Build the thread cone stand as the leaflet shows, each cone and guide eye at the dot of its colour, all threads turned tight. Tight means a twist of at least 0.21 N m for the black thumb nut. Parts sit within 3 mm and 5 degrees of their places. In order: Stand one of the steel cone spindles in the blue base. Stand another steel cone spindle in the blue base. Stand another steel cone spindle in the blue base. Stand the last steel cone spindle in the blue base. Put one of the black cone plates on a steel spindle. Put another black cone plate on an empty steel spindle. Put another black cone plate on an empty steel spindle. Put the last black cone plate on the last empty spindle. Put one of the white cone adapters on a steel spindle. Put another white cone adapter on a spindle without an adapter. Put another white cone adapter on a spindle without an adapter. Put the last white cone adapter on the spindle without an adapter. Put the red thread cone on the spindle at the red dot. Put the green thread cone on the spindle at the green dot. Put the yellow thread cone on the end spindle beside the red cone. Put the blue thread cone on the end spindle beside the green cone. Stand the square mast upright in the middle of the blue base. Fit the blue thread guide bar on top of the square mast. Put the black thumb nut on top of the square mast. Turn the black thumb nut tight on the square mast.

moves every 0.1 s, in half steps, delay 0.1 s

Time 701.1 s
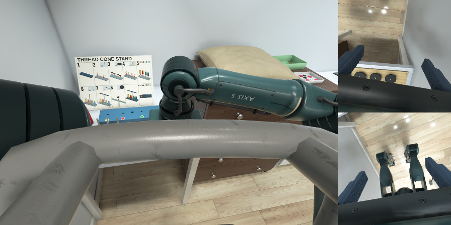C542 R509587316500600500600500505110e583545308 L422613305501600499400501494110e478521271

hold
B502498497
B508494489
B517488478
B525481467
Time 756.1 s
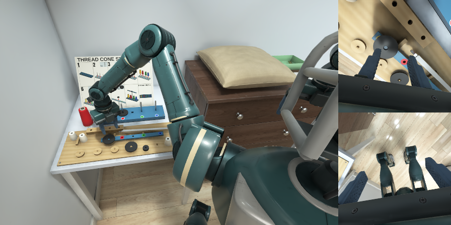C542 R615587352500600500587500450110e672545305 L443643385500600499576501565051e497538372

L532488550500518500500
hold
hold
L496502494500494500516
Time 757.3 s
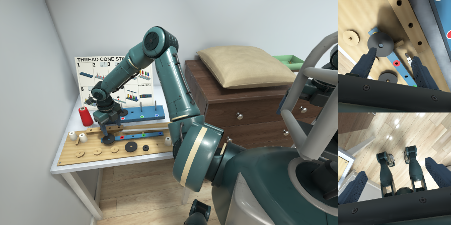C542 R615587352500600500587500450110e672545305 L443645384500600499554500584067e499540375

L482514471500466500500
L486518477500474500500
L491522485500484500500
hold
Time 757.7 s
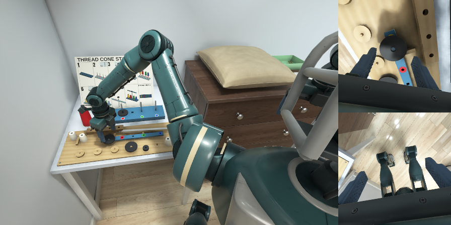C542 R615587352500600500587500450110e672546305 L440648379501600499535500594067e496543376

L500506498
hold
L500500500500500500500
L500502500
L500510502
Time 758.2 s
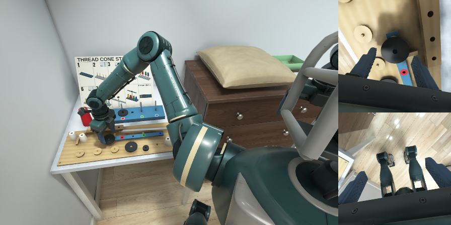C542 R615587352500600500587500450110e672545305 L439649378501600500533500594067e495544376

L500520502
L498526502
L498524500
hold
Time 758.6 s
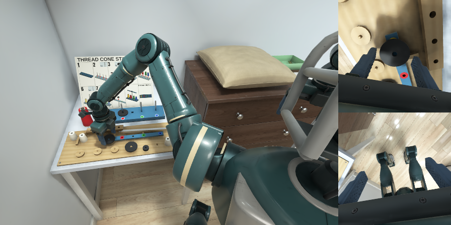C542 R615587352500600500587500450110e672545305 L439653378501600499533500594067e493546377

L500504500
hold
L500500500500500500485
hold
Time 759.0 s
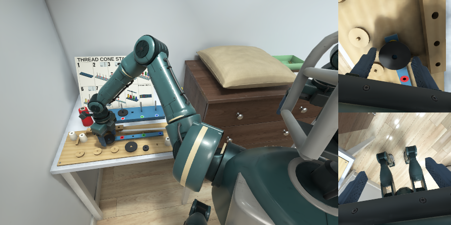C542 R615587352500600500587500450110e672545305 L439655378501600500533500594067e492546377

hold
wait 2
L500500502500500500494
hold
L500500500
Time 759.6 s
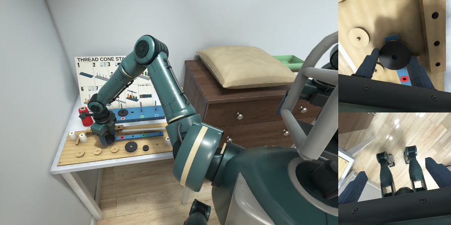C542 R615587352500600500587500450110e672545305 L439655378501600499533500594057e492546377

hold
hold
L500482500
L502462504
L516448523500506500500
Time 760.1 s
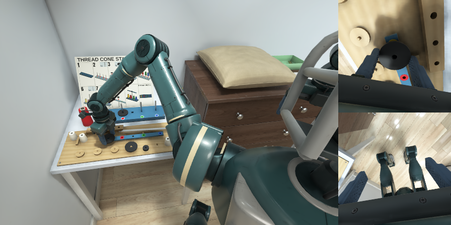C542 R615587352500600500587500450110e672545305 L439651379501600500533500594057e494545376

L529444544500514500500
L541456567500520500500
L548470581500522500500
L552480587500524500500
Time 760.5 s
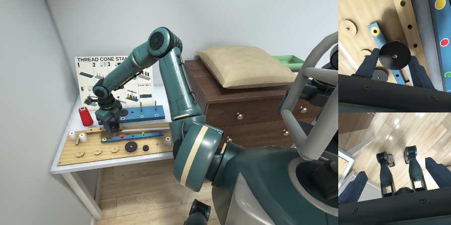C542 R615587352500600500587500450110e672545305 L446642389500600500543500590057e502541377

L554480586500526500500
L554480586500526500500
L554480586500524498500
L554480586500524498500
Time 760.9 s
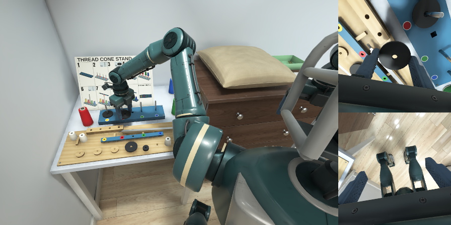C542 R615587352500600500587500450110e672545305 L457638407500600499559501581057e513542381

L554480584502524500500
L552482583502524500500e521510509
L548484577500522500500
L534498556500516500500
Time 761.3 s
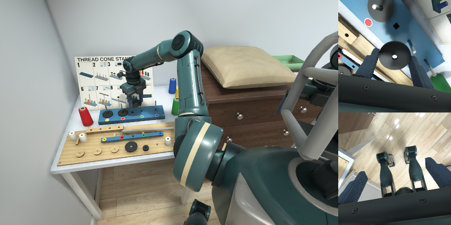C542 R615587352500600500587500450110e672545305 L468634427500600499573501568057e520546384

L520514531500508500500
L507514514502504498500
hold
hold
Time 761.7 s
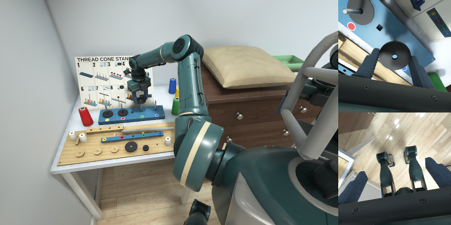C542 R615587353500600500587500450110e672545305 L471636431501600499576500565057e520548385

hold
L500508500
L500514500500500502500
L500520500
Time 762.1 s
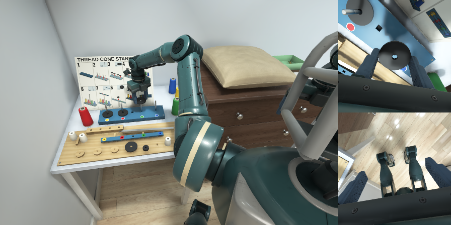C542 R615587352500600500587500450110e672545305 L471637431501600500576500565057e520548385

L500524500
L498540500
L500554500
L502560500
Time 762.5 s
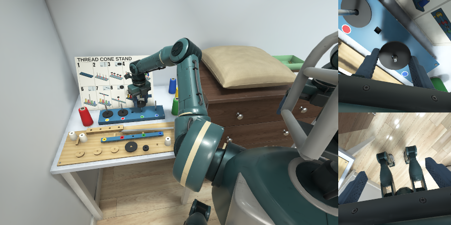C542 R615587352500600500587500450110e672545305 L471643431500600499576500565057e520551387

L500558500
L500544500
L500528500
L500512500
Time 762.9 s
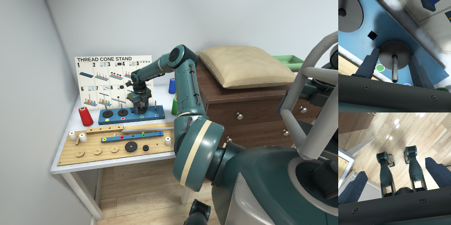C542 R615587353500600500587500450110e672545305 L471654431500600499576500565057e518557390

L500504500
hold
hold
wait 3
L500500500500500500510
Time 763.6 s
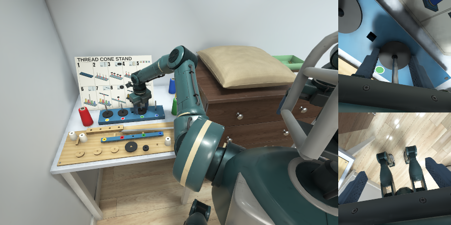C542 R615587352500600500587500450110e672545305 L471655431500600500576500565057e518558390

hold
hold
hold
L500492500
L500474500
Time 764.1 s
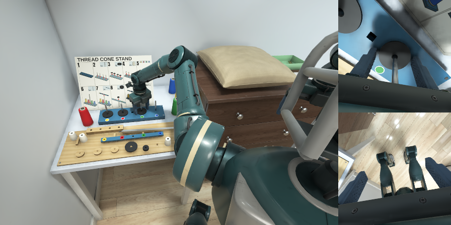C542 R615587352500600500587500450110e672545305 L471655431500600500576500565067e518558390

L500452496
L499430482500504500500
L497434460498510500500
L493466426498518500500e497438464
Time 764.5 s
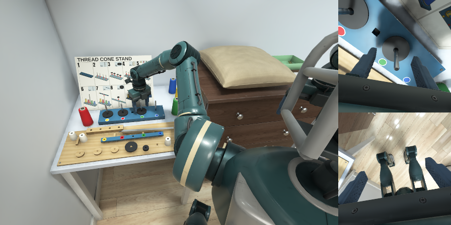C542 R615587353500600500587500450110e672545305 L471644429500600500577500563067e520549386

L491500402500524500500
L490514392500526498500
L490514392500526500500
L490516392500526500500
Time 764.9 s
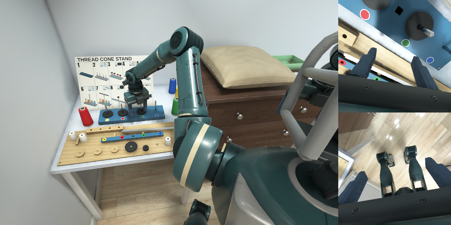C542 R615587352500600500587500450110e672546305 L469643412500600500586500551067e518540380

L490516392500526500500
L492516392498526500500
L492516394498526500500
L493516398498526500500
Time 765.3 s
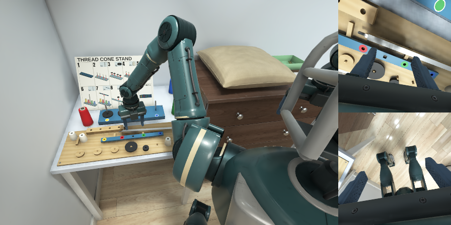C542 R615587352500600500587500450110e672546305 L468646389500600500594500534067e509531370

L492518410500522500500
L496524438500514500500
L498524468498508500500
L499514488
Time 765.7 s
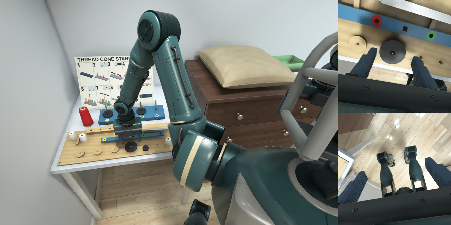C542 R615587352500600500587500450110e672546305 L467650371501600500598499520067e498527361

hold
hold
hold
L498512502
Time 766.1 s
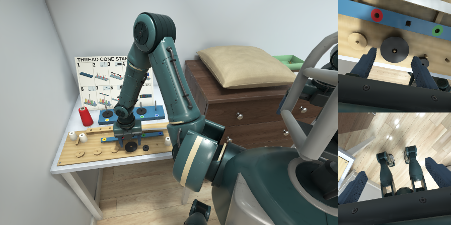C542 R615587352500600500587500450110e672546305 L467652369501600499598500518067e496528361

L498522502
L500526502
L500522502
L500514502
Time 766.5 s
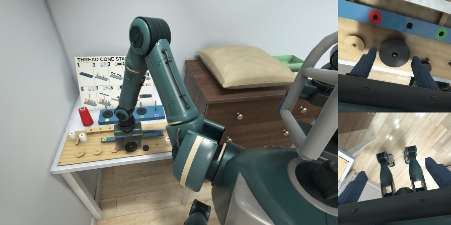C542 R615587352500600500587500450110e672546305 L467656370501600499598499518067e493530362

hold
L500500500
L500498500500500500486
L500500500
hold
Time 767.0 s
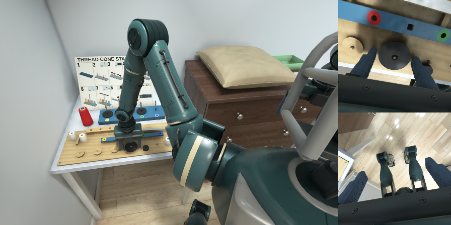C542 R615587352500600500587500450110e672546305 L467657370501600499598500518067e492531363

hold
hold
L500500500500500500493
L500500500500500500504
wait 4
L500480500
L502458506
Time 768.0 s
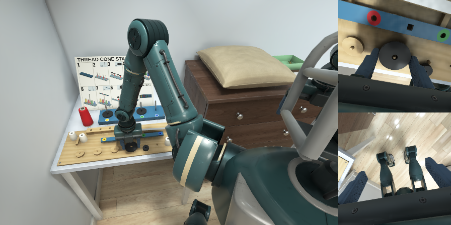C542 R615587352500600500587500450110e672546305 L467657370501600499598500518057e492531363

L512442531500506500500
L522444561500514500500
L532456586500520500500
L539470597500524500500
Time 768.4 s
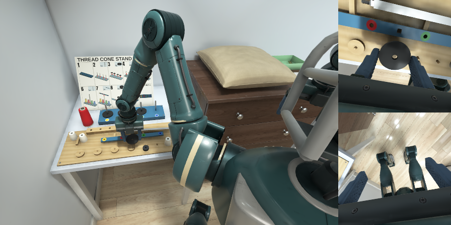C542 R615587352500600500587500450110e672546305 L469647376500600499599500513057e503526363

L539476603500524500500
L539476603502524500500
L539476603502524498500
L539476603500524498500
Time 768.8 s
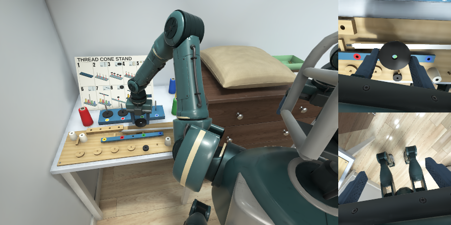C542 R615587353500600500587500450110e672546305 L477641397500600499600500496057e516528369

L539478603500524500500
L539478603502524500500
L539476599502524500500
L535480592500522500500
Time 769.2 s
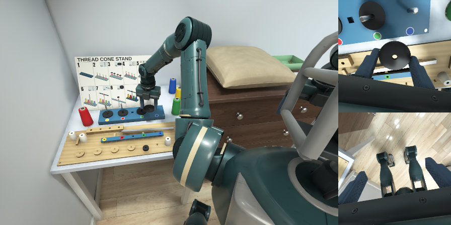C542 R615587353500600500587500450110e672546305 L485636419500600499598499479057e522534375

L527496568500516500500
L517512543500510498500
L507512520
hold
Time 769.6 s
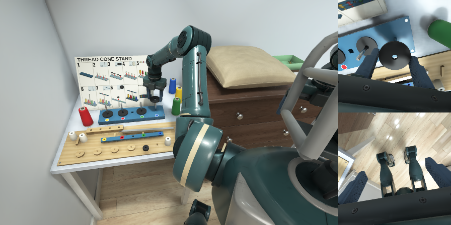C542 R615587353500600500587500450110e672546305 L490635434500600498594499467057e524540380

hold
hold
hold
L498508500502500502500
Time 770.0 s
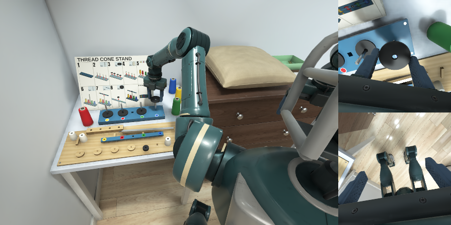C542 R615587352500600500587500450110e672546305 L491636435501600498594499466057e523541381

L498514502
L500520502
L500524502
L500540500
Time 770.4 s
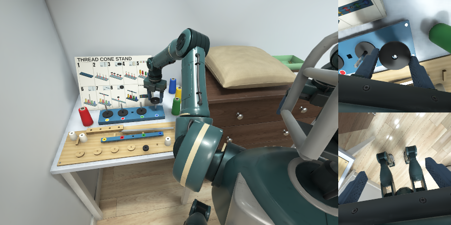C542 R615587352500600500587500450110e672546305 L491639435500600499594500467057e523543382

L500556500
L500562498
L500558500
L500542500e507528516
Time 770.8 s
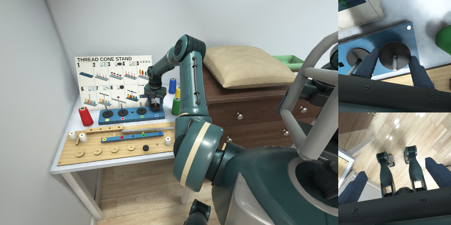C542 R615587352500600500587500450110e672546305 L490651435500600499594500466057e522549386

L500528500e513524513
L500512500
hold
hold
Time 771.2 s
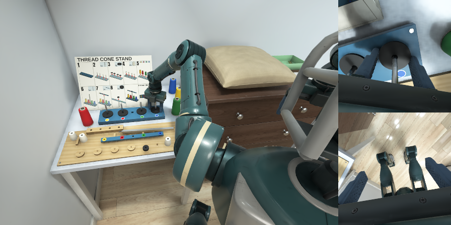C542 R615587352500600500587500450110e672546305 L490655435500600499594500467057e524552387

hold
hold
L500500500500500500510
L500500500500500500509
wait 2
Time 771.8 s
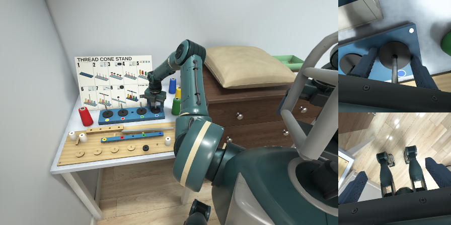C542 R615587352500600500587500450110e672546305 L491655435500600499594500467066e524552387

L500498500
L500480500
L502458500
L506430494500498500500
L513418481500494500500
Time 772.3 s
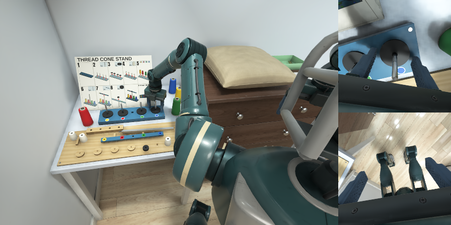C542 R615587353500600500587500450110e672546305 L491651435500600500594500466066e524549386

L533440454500484500500
L551476428500478500477
L562500413498474500500
L564508411498474500500
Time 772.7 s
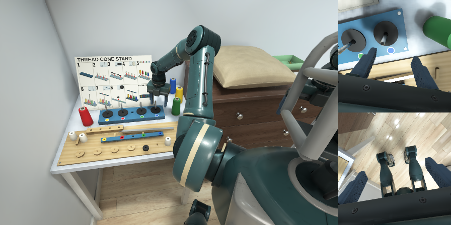C542 R615587352500600500587500450110e672546305 L497639426500600500597500476063e532538378

L564512413500474500500
L564512413500474498500
L564512411498472498500
L564512411498472500500
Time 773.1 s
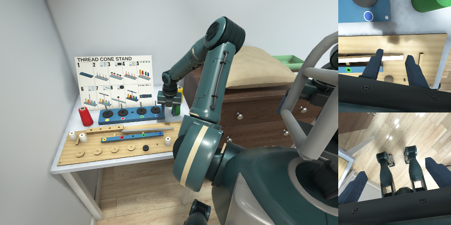C542 R615587352500600500587500450110e672546305 L512641405500600500600500497043e546530366

L562512413500474500500
L557512422500478500500
L540518443500484498500
L524524468498490498500
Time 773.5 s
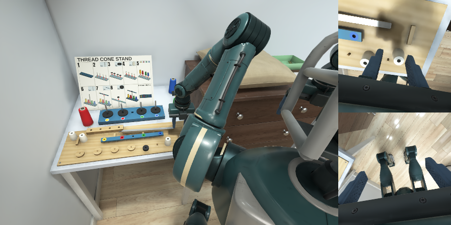C542 R615587352500600500587500450110e672546305 L523643390500600500599500514043e553527358

L511518487
L504508496
L500500498500500500500
L500500500
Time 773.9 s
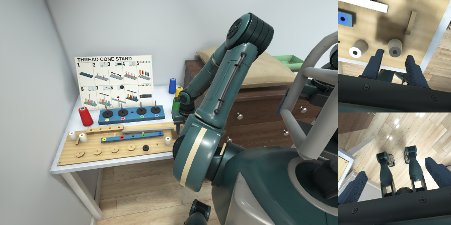C542 R615587352500600500587500450110e672546305 L527647385500600499598500518043e553527358

L500502502
L500518502e507514516
L500534502e518530529
L500542502e524538532
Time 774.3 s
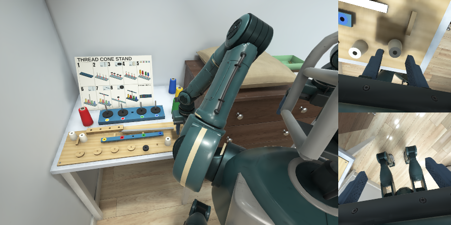C542 R615587352500600500587500450110e672546305 L527648386500600499598500518043e553528359

L500536502e522536527
L500522500e513522517
hold
hold
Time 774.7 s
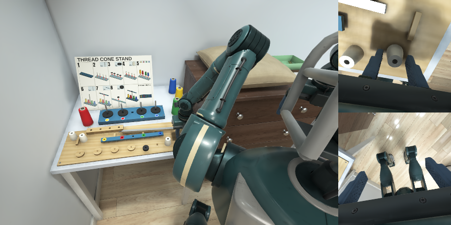C542 R615587353500600500587500450110e672545305 L527655386500600499598500518043e558535365

L500500500500500500480
hold
hold
hold
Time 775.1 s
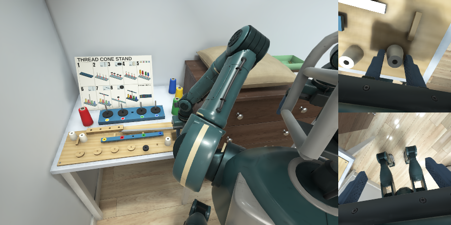C542 R615587352500600500587500450110e672545305 L527655386500600499598500518033e558535365

hold
hold
hold
L500500500500500500490
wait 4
L500482500
L498460504
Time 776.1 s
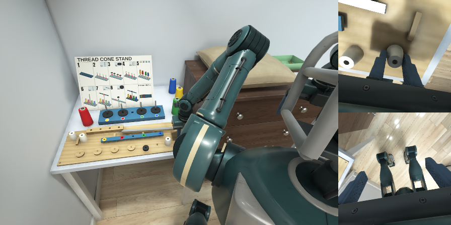C542 R615587353500600500587500450110e672545305 L527655386500600499598500518030e558535365

L485444521500506500500
L471440540500512500500
L454452561500518500500
L445464574500522500500
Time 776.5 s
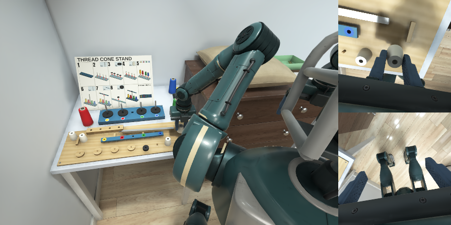C542 R615587352500600500587500450110e672545305 L523644392500600499599500513030e560532360

L442472580500526500500
L440474580500526500500
L440474580500524500500
L440474580502524500500
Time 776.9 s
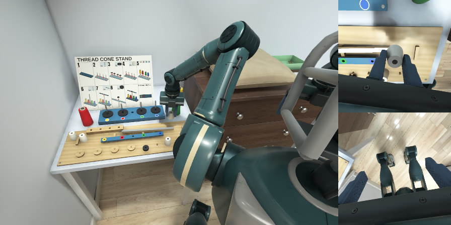C542 R615587352500600500587500450110e672545305 L509637410501600499600499492030e549534369

L442474580502524500500
L442474580502524502500
L443474578500524502500
L449478572500522500500
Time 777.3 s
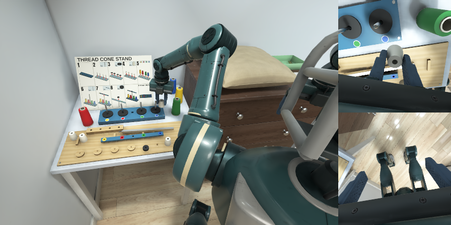C542 R615587352500600500587500450110e672545305 L498632425500600499597499477030e541537376

L464494551502516500500
L478510530502510500500
L491512513
hold
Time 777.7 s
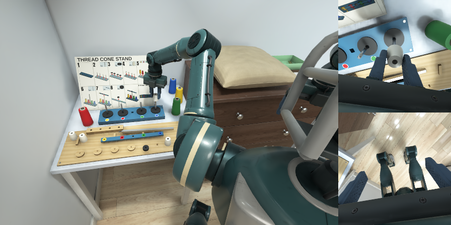C542 R615587352500600500587500450110e672545305 L491632434501600499594499467030e532542381

hold
hold
hold
L500506502
L500514502
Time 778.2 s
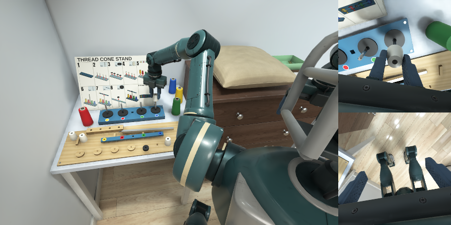C542 R615587352500600500587500450110e672545305 L491632434501600499594499467030e532543382

L500520502
L500522500
L500536500
L500552500
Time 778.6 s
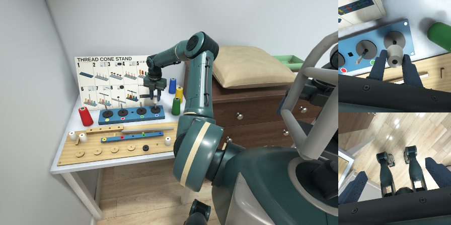C542 R615587352500600500587500450110e672545305 L490636435500600499594499467030e531545383

L500558500
L500552500
L502540500
L500526500
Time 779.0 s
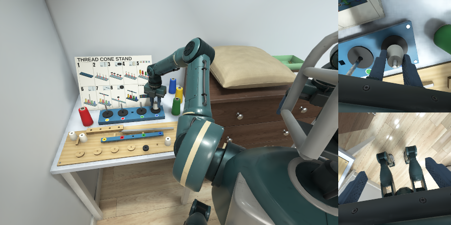C542 R615587352500600500587500450110e672545305 L491648435501600499594499467030e530550386

L500512500
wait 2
L500500500
L500500500500500500513
hold
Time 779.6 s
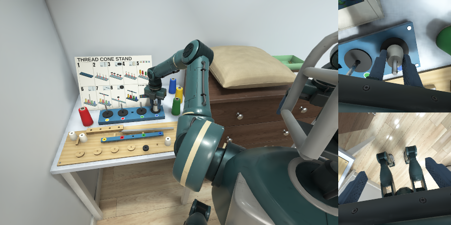C542 R615587352500600500587500450110e672545305 L491650435501600499594499467030e530552387

hold
hold
L500496500
L500480500
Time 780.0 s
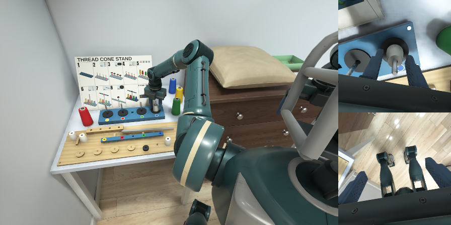C542 R615587352500600500587500450110e672545305 L491650435501600499594499467043e530552387

L500458498
L502430494
L505416482
L517442451e521440456
